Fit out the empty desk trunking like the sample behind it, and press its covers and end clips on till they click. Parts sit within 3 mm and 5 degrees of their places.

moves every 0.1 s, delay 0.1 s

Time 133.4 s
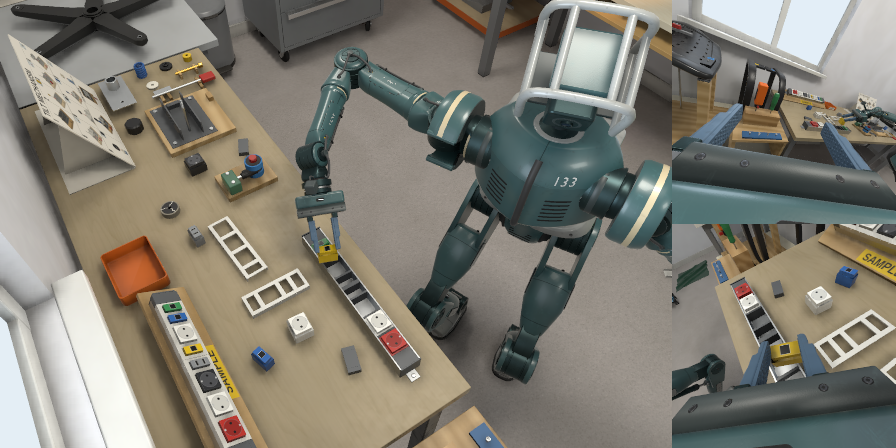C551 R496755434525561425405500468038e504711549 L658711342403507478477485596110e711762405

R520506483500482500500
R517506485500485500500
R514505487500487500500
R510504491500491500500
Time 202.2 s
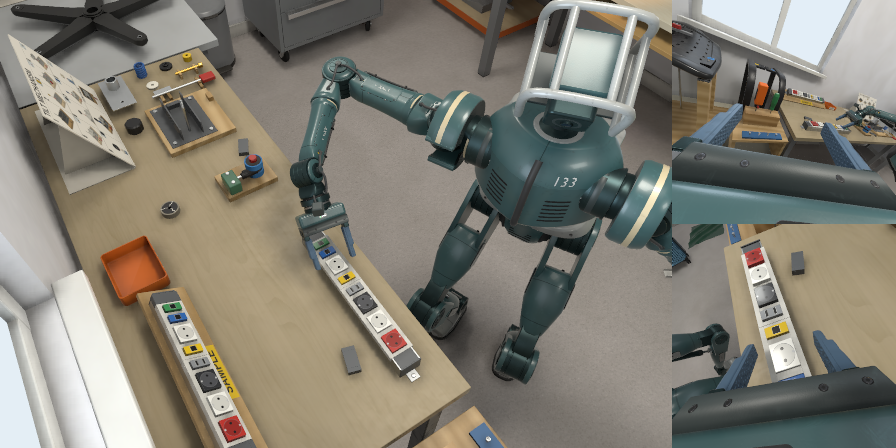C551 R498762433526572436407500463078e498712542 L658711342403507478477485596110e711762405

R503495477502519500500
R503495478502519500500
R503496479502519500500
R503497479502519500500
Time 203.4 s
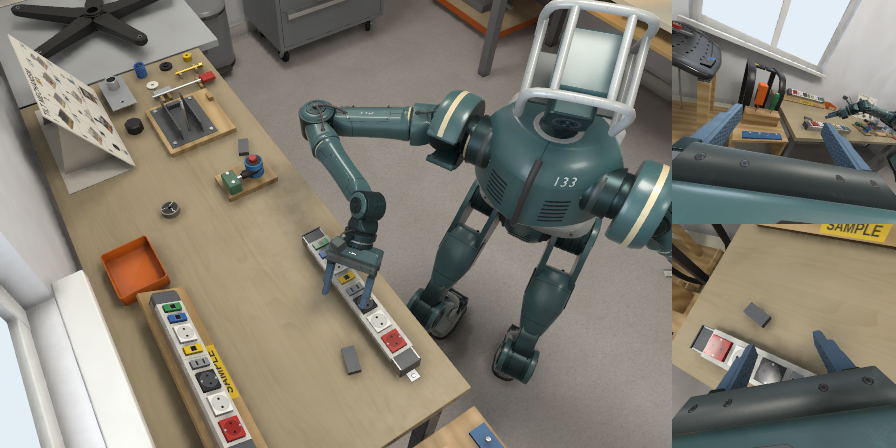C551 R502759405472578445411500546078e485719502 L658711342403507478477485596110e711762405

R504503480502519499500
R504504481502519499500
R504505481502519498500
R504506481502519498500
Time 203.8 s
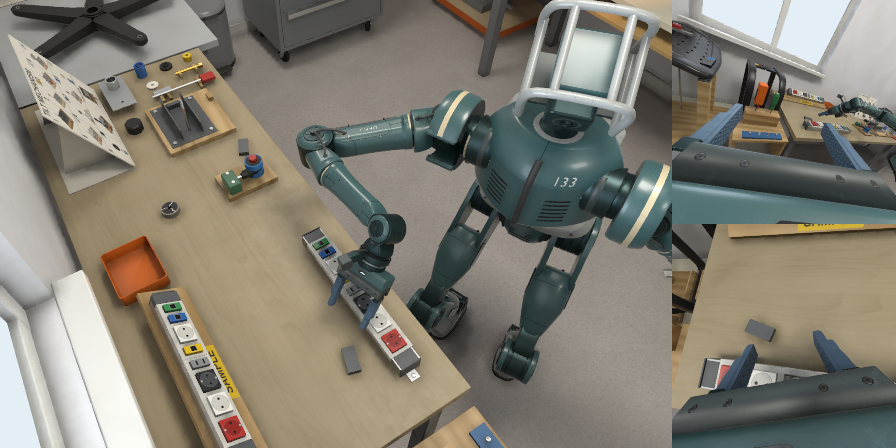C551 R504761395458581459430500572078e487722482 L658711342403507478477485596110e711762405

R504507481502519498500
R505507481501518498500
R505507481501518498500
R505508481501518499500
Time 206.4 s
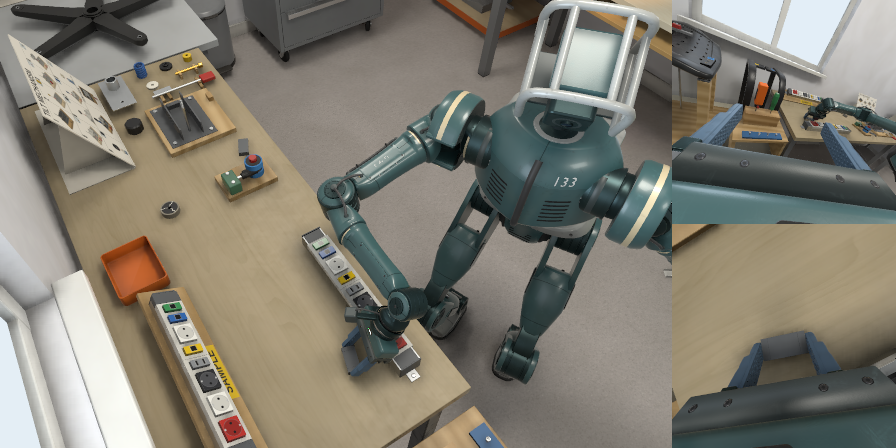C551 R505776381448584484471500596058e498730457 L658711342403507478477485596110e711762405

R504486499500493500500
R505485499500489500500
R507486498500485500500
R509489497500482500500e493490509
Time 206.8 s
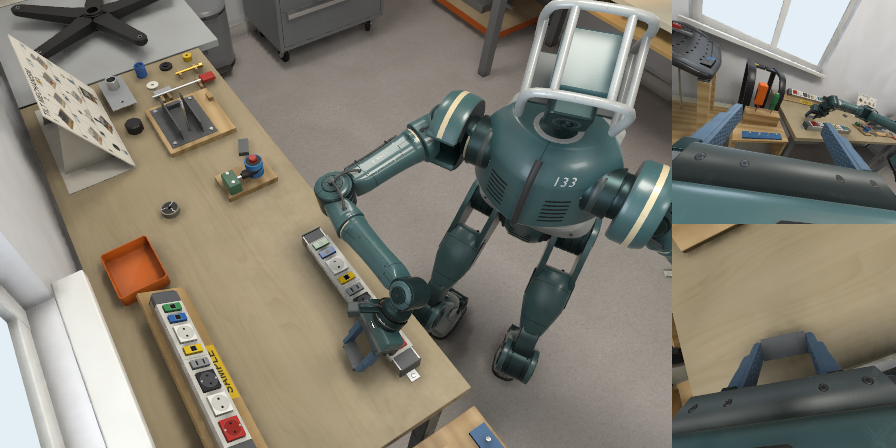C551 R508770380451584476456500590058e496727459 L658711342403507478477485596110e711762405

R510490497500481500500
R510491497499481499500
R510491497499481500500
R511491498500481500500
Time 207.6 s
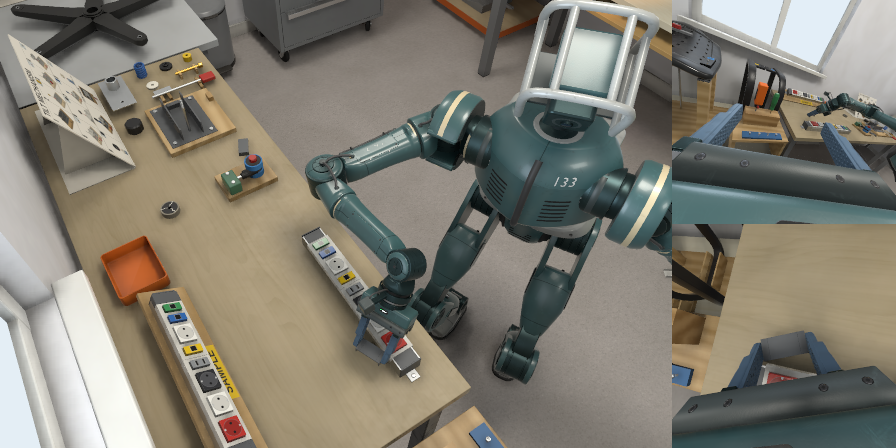C551 R517762378472584453414499551058e491722468 L658711342403507478477485596110e711762405

R510496498500481499500
R511497499499481499500
R511498499499481500500
R512498499500481500500
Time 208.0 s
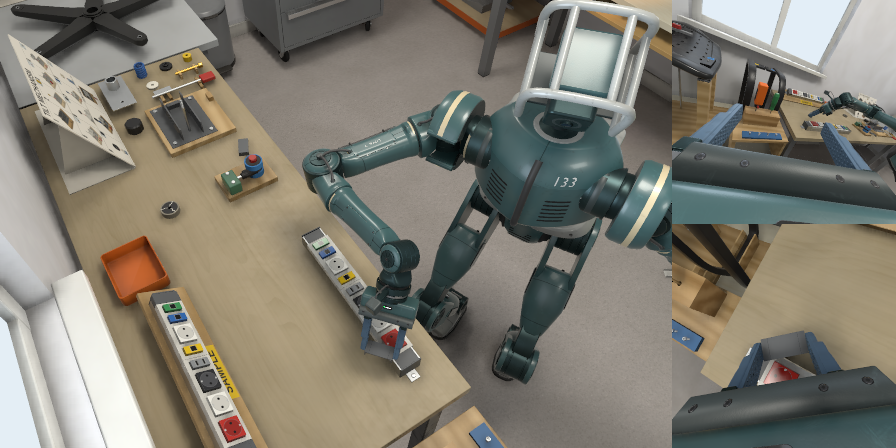C551 R522761378487584447403500524058e490722472 L658711342403507478477485596110e711762405

R511499499500481500500e498497506
R511499499500481500500e498496505
R511500499499481500500
R511502499499481500500
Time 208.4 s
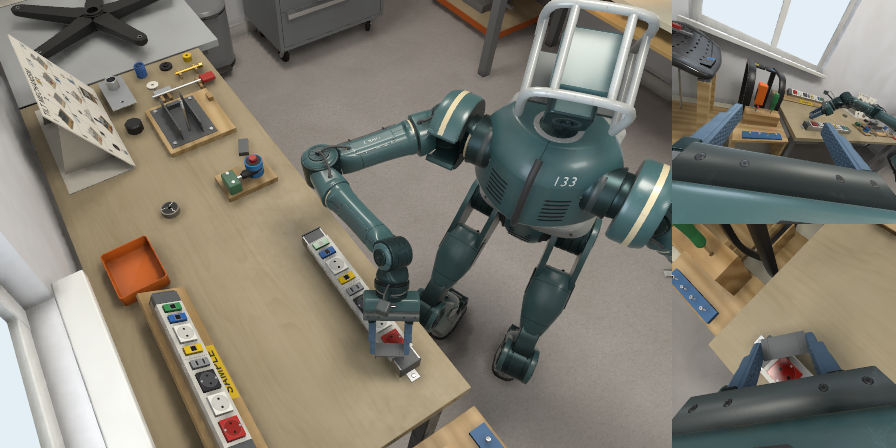C551 R527761378502584445400500495058e489721474 L658711342403507478477485596110e711762405

R511504500500481500500
R512505500500481500500
R512506500500481500500
R511507500500481500500
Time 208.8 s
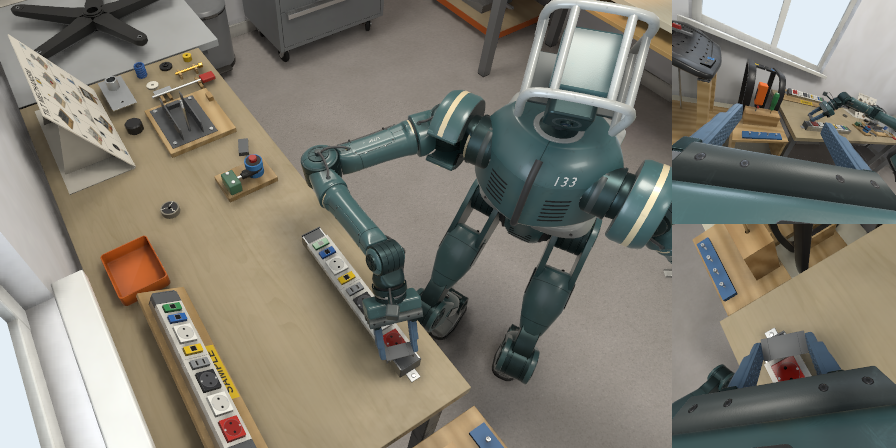C551 R532763378518584449406500467058e489723474 L658711342403507478477485596110e711762405

R510508501500483500500
R508507501500486500500
R506505501500490500500
R504504500500494500500
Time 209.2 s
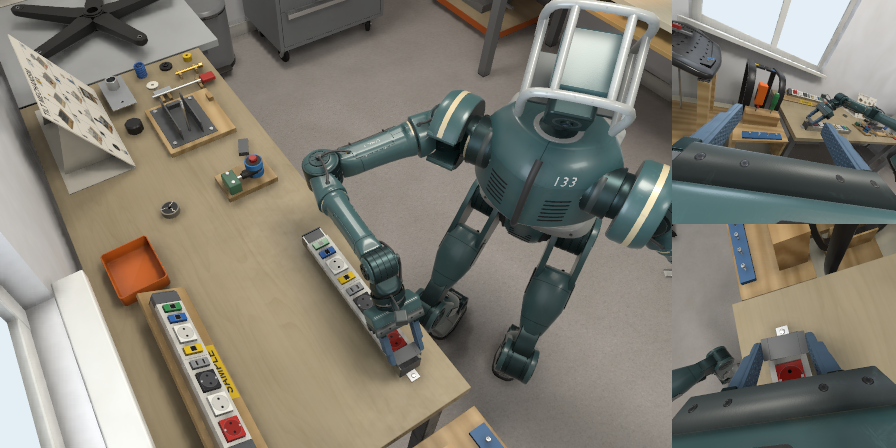C551 R536766378528584454415500447058e489725473 L658711342403507478477485596110e711762405

R502502500500497500500
R500501500
hold
hold
R500501500499500500500
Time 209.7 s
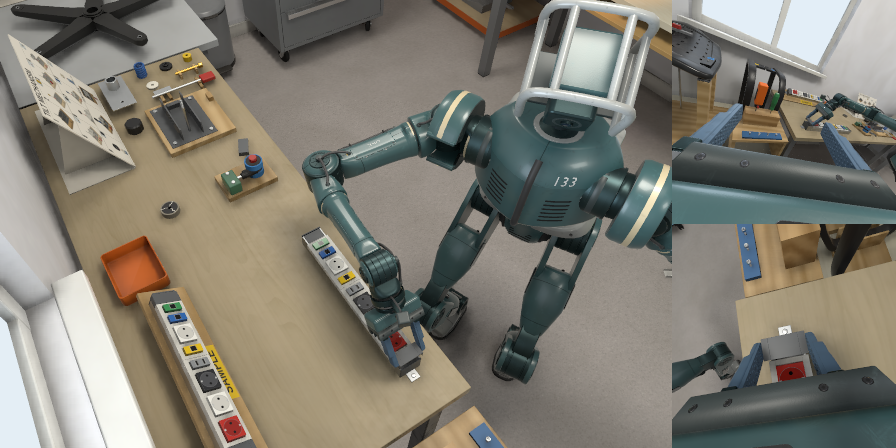C551 R536766378530584455416500445058e490725473 L658711342403507478477485596110e711762405

R499503500498500500500
R499505500498501500500
R499507500498501499500
R500506501
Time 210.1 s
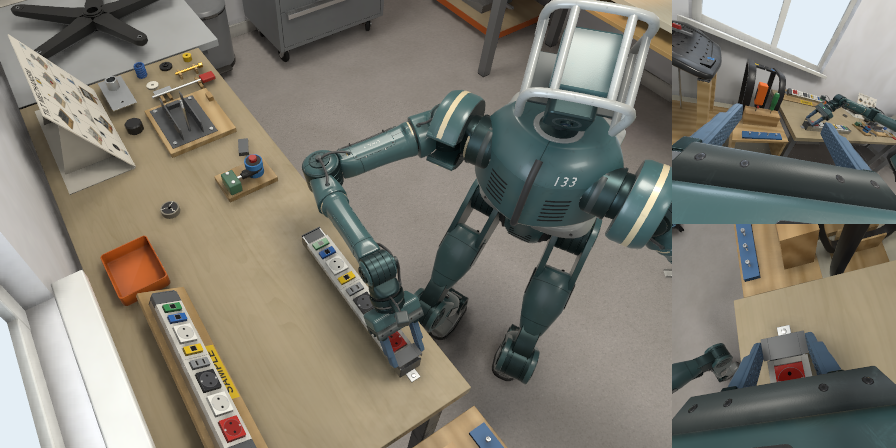C551 R536768378530583452416499446058e489727475 L658711342403507478477485596110e711762405

R499505501
R499506501
R499506501
R499506500
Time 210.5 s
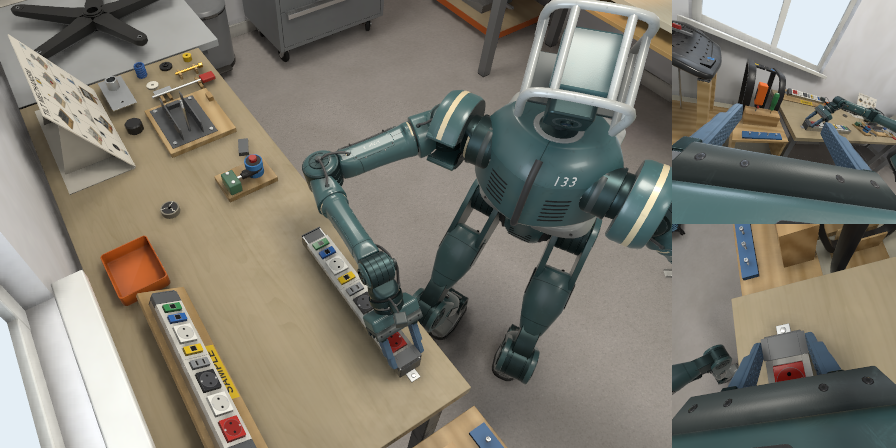C551 R536771379530582452416499446058e489728475 L658711342403507478477485596110e711762405

R499505500
R499503501
hold
hold
R499506500501500501490
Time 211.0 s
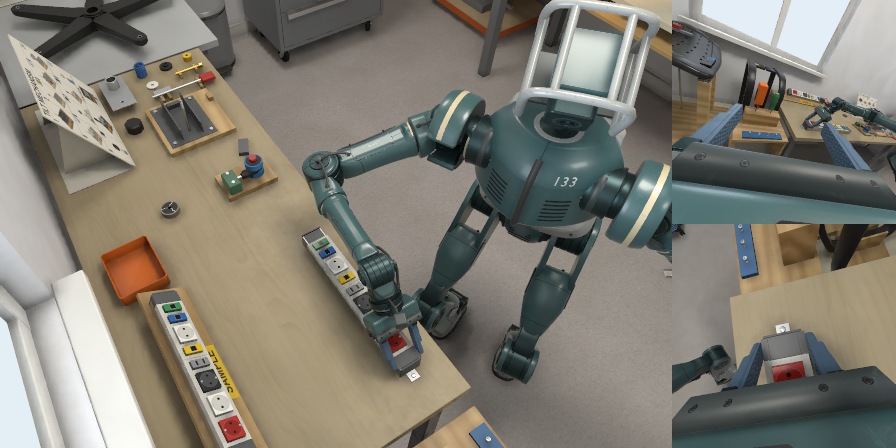C551 R536771378530582451416499446058e489728475 L658711342403507478477485596110e711762405

R500508500
R500510499
R501513498
R501516498
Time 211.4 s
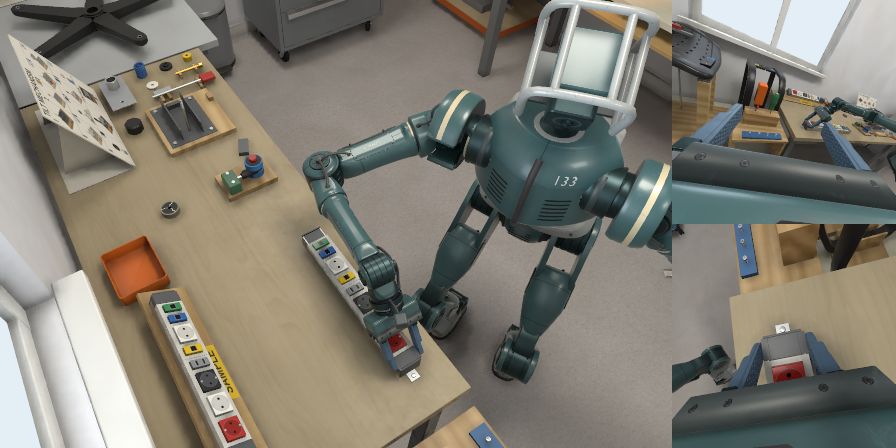C551 R536771378530582451416498445058e490729475 L658711342403507478477485596110e711762405

R501517498
R501518498
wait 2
R500515498
R500512499
R500508499
R500504500
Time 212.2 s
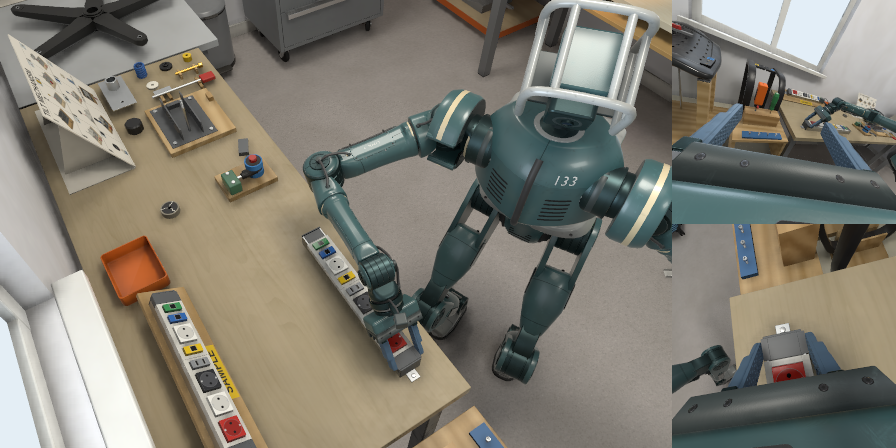C551 R536771378530582451416498445058e490729475 L658711342403507478477485596110e711762405

R499500501
R499498501
hold
hold
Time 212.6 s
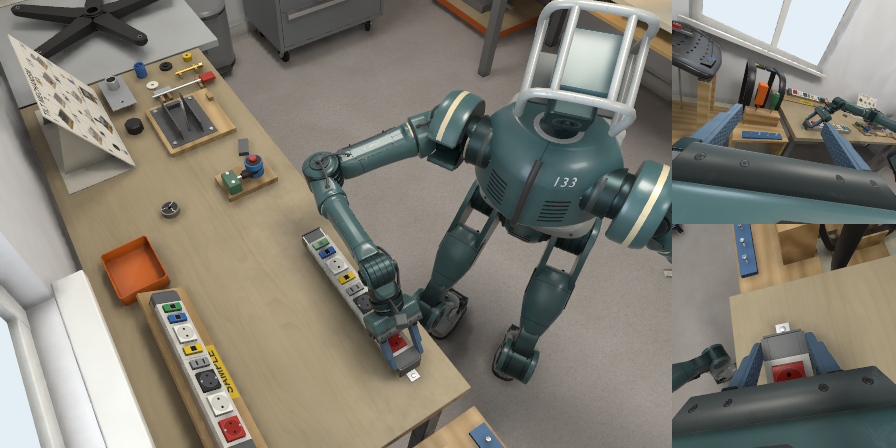C551 R536771379530582452416499445058e489728475 L658711342403507478477485596110e711762405

hold
R499497500
R499494500
R500491500
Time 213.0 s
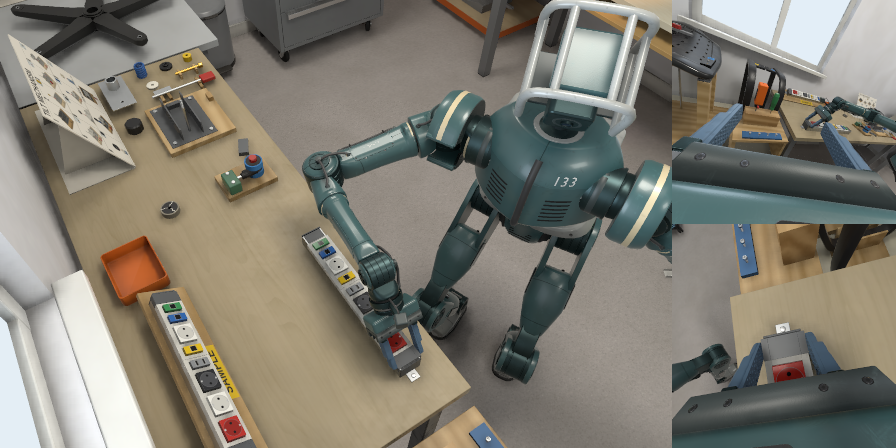C551 R536770379530583452416499445058e489728475 L658711342403507478477485596110e711762405

R500489500
R500491500
R500494500
R500497500
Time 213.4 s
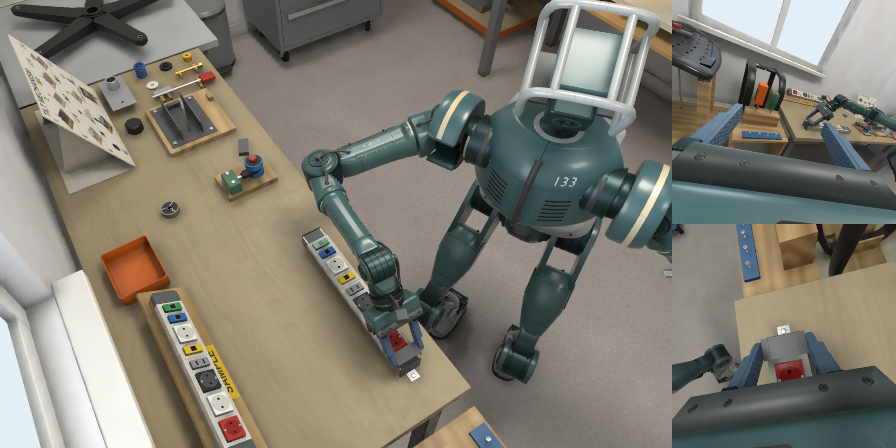C551 R536766379530583452416499446058e489726475 L658711342403507478477485596110e711762405

hold
hold
R501502499499500500500
R501504498498500500500
R501506499
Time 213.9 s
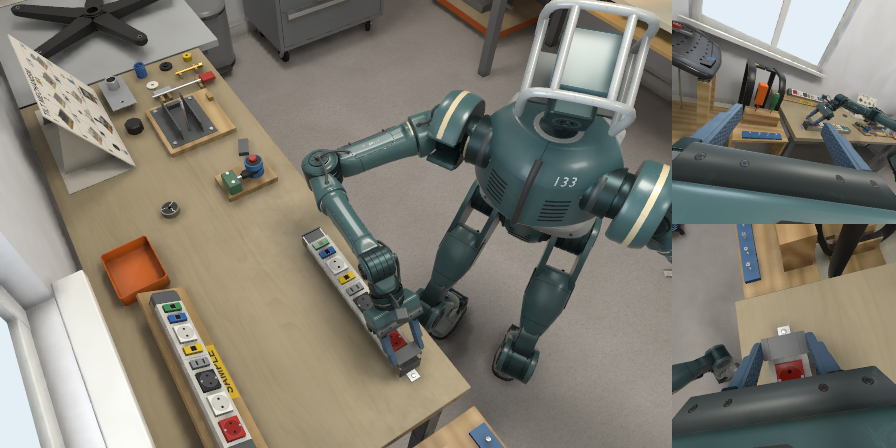C551 R536766378530582451416498446058e489727475 L658711342403507478477485596110e711762405

R501507499499500500500e499499502
R500507500e499500503
R499506501
R499505501
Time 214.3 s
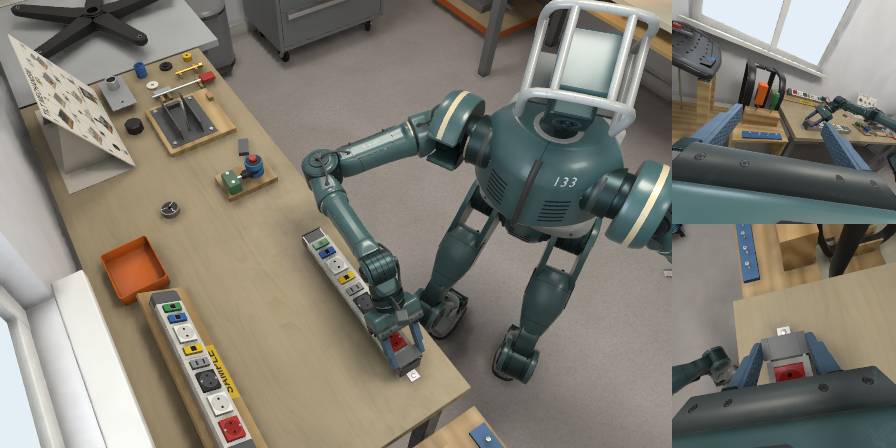C551 R536769378530581450416497446058e489727476 L658711342403507478477485596110e711762405

R499506501
R499506501
R499505500
hold
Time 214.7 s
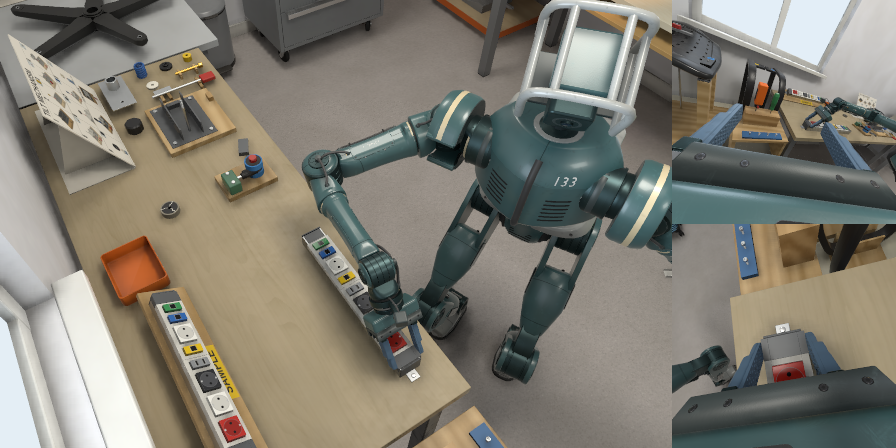C551 R536771378530581450416497445058e489728476 L658711342403507478477485596110e711762405

R499503501
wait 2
R500505500
R500508499
R500512499
R501515498
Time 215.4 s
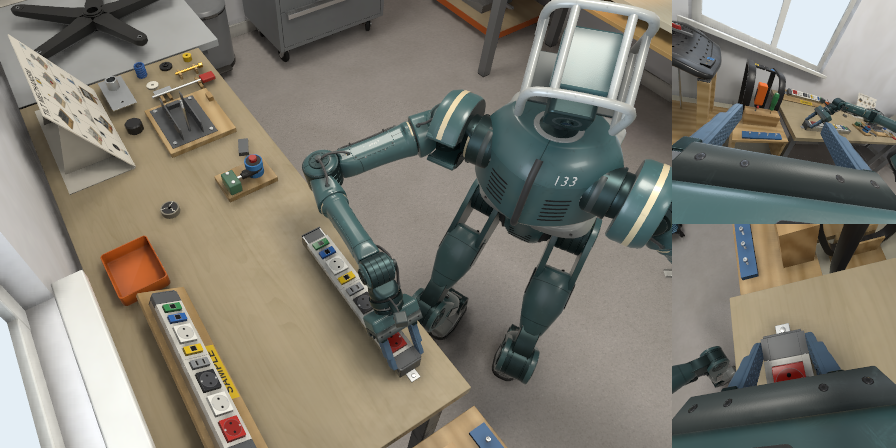C551 R536771378530581449416497445058e489728476 L658711342403507478477485596110e711762405

R501518497
R501520497
R501520497
R501520497501501501500
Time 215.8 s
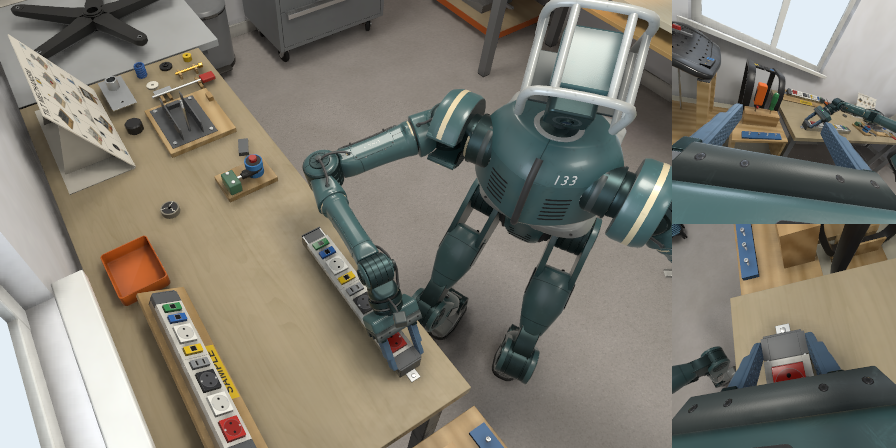C551 R536772378531580449416498445058e489729476 L658711343403507478477485596110e711762405

hold
hold
R501517498
R501514498
R500509499
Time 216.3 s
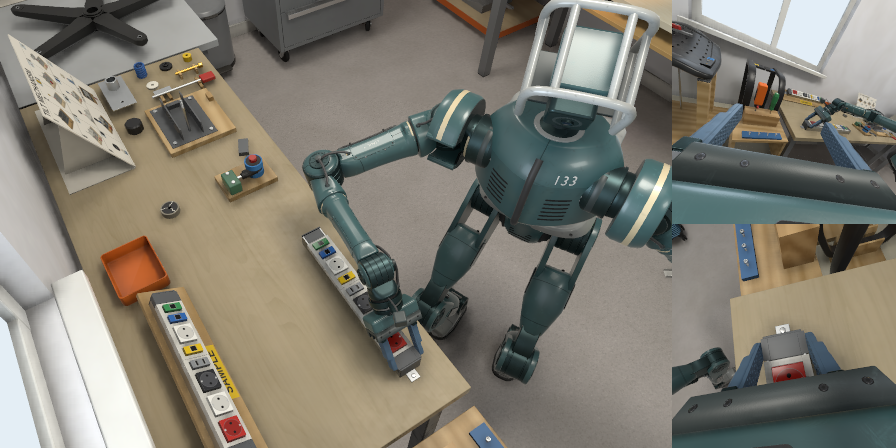C551 R536772378531580449416497446058e489729476 L658711342403507478477485596110e711762405

R500505500
R500502501
R499499501
hold
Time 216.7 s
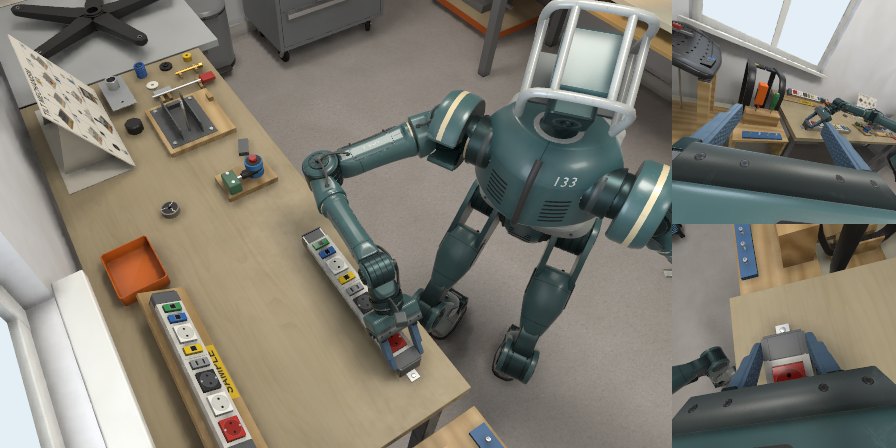C551 R536771378530581450416498446058e489728476 L658711342403507478477485596110e711762405

hold
hold
R500497500
R500494501
R500490501
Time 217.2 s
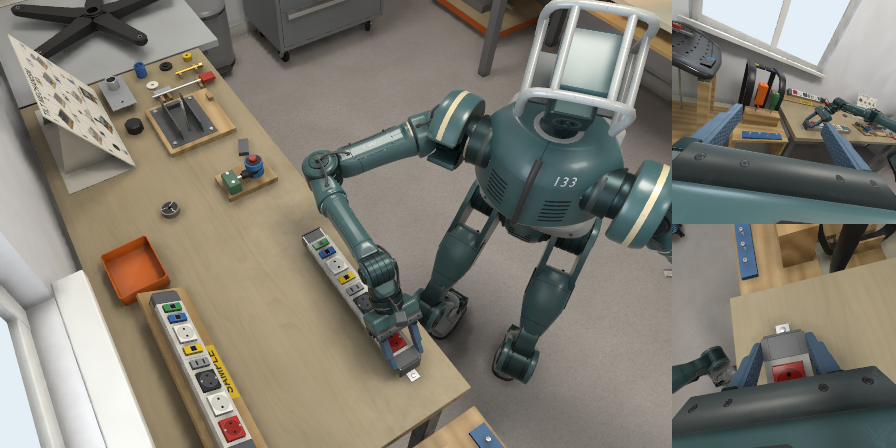C551 R536770379530581450416497446058e489728476 L658711342403507478477485596110e711762405

R500489500
R500490500
R500493500
hold
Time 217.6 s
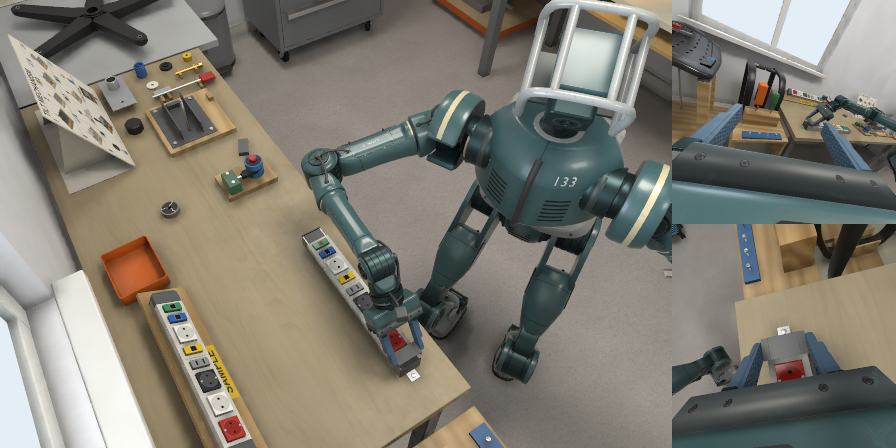C551 R536766379530581450416498446058e489726476 L658711342403507478477485596110e711762405

hold
hold
R501502499
R501504498501500500500
R501506498
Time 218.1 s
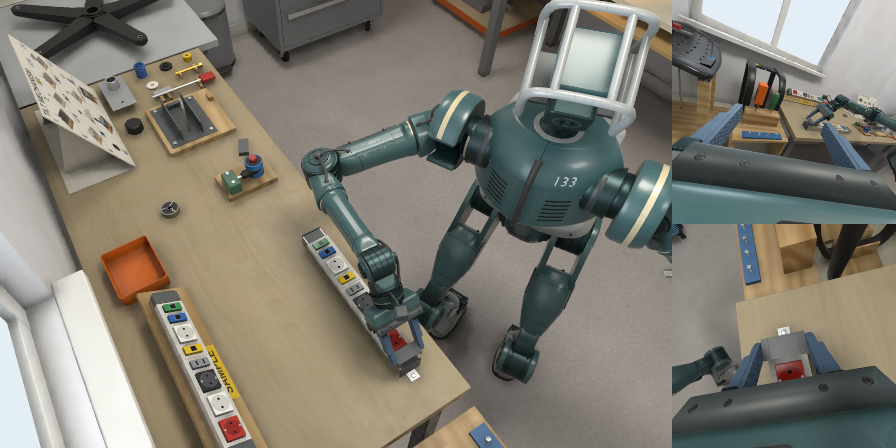C551 R536766378530581450416498446058e489726475 L658711342403507478477485596110e711762405

R501508499501500500500
R500508500
R499507501
R499506502
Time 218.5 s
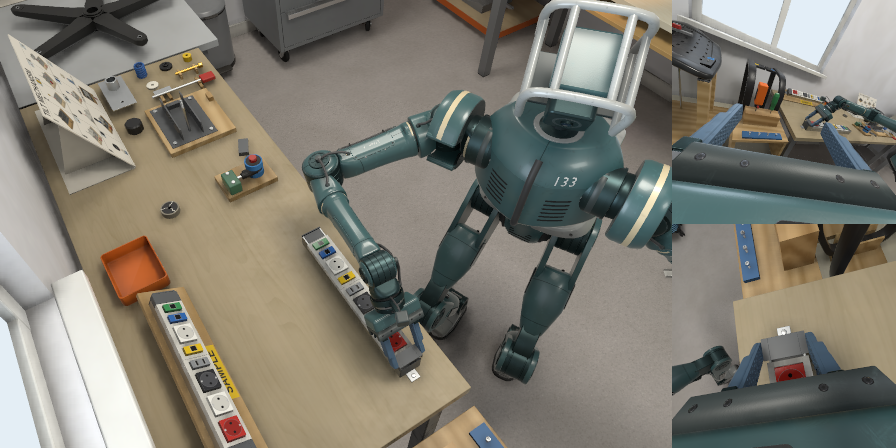C551 R536769378530582451416498446058e489728475 L658711342403507478477485596110e711762405

R499506502
R499506501
R499505501
R500503501
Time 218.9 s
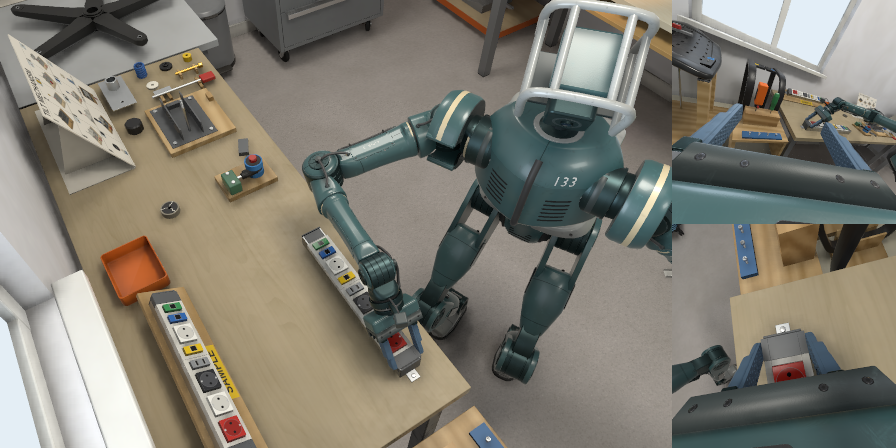C551 R536771379530582451416498446058e489728476 L658711342403507478477485596110e711762405

R500503501501500500500
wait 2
R500506500
R500509499
R501513498
